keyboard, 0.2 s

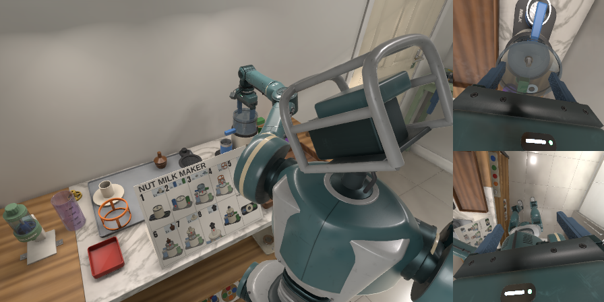R 531 315 529, 0 100 0, 75 0 -66, 110. L 91 656 1112, 1 100 1, -52 0 85, 89. Base. Camera 1734, 0 62 79, 100 0 0

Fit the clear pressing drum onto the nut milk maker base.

L> f4 z4
